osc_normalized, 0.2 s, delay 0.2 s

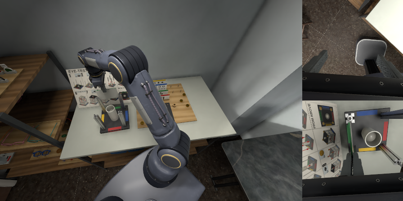R 581 -162 1086, 1 0 -100, -86 52 -1, 2. L 423 332 1173, 0 0 -100, 0 -100 0, 110. Base. Head -42 52. Camera 29 -50 1601, 45 -41 -79, -67 -74 0

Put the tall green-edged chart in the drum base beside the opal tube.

[-0.001, 0.003, -0.228, 0.000, 0.000, 0.000, 1.00, 0.000, 0.000, 0.000, 0.000, 0.000, 0.000, -1.00, 0.000, 0.000, 0.000, 0.000, 0.000]
